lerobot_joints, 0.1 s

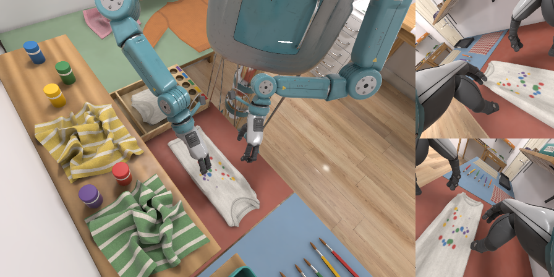R joints 51 37 -93 86 47 -25 28, 420 -109 128, -10 11 -99, 76 65 0, 63, tips 15 8 124, 21 86 125, 4 86 125. L joints 26 15 -80 96 -11 -86 105, 341 22 127, 5 -14 -99, -93 -37 0, 63, tips 15 -8 124, 21 -86 126, 4 -86 125. Torso joints 491. Base. Camera 794 -81 866, -52 -2 -85, -22 97 11
{"right_j1.pos": 50.6, "right_j2.pos": 37.3, "right_j3.pos": -92.7, "right_j4.pos": 86.2, "right_j5.pos": 46.6, "right_j6.pos": -25.0, "right_j7.pos": 28.0, "right_grip.pos": 66, "right_thumb_x.pos": 14.8, "right_thumb_y.pos": 7.8, "right_thumb_z.pos": 124.5, "right_index_x.pos": 21.2, "right_index_y.pos": 86.0, "right_index_z.pos": 125.4, "right_middle_x.pos": 3.9, "right_middle_y.pos": 85.8, "right_middle_z.pos": 124.9, "left_j1.pos": 26.0, "left_j2.pos": 14.9, "left_j3.pos": -80.4, "left_j4.pos": 96.3, "left_j5.pos": -11.1, "left_j6.pos": -86.3, "left_j7.pos": 105.0, "left_grip.pos": 66, "left_thumb_x.pos": 15.1, "left_thumb_y.pos": -7.8, "left_thumb_z.pos": 124.4, "left_index_x.pos": 21.0, "left_index_y.pos": -85.7, "left_index_z.pos": 125.7, "left_middle_x.pos": 4.0, "left_middle_y.pos": -86.4, "left_middle_z.pos": 125.5, "t1.pos": 491.2, "forward.pos": 0.0, "left.pos": 0.0, "turn_left.pos": 0.0}

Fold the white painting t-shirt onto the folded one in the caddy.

{"right_j1.pos": 58.0, "right_j2.pos": 34.3, "right_j3.pos": -102.2, "right_j4.pos": 81.3, "right_j5.pos": 64.8, "right_j6.pos": -19.3, "right_j7.pos": 12.9, "right_grip.pos": 66, "right_thumb_x.pos": 14.9, "right_thumb_y.pos": 7.6, "right_thumb_z.pos": 124.4, "right_index_x.pos": 21.2, "right_index_y.pos": 85.9, "right_index_z.pos": 125.4, "right_middle_x.pos": 3.9, "right_middle_y.pos": 86.0, "right_middle_z.pos": 124.9, "left_j1.pos": 25.3, "left_j2.pos": 11.1, "left_j3.pos": -79.3, "left_j4.pos": 92.8, "left_j5.pos": -12.7, "left_j6.pos": -88.2, "left_j7.pos": 107.4, "left_grip.pos": 66, "left_thumb_x.pos": 15.1, "left_thumb_y.pos": -7.6, "left_thumb_z.pos": 124.3, "left_index_x.pos": 20.9, "left_index_y.pos": -86.0, "left_index_z.pos": 125.7, "left_middle_x.pos": 4.1, "left_middle_y.pos": -86.8, "left_middle_z.pos": 125.4, "t1.pos": 491.3, "forward.pos": 0.1, "left.pos": 0.2, "turn_left.pos": 0.0}
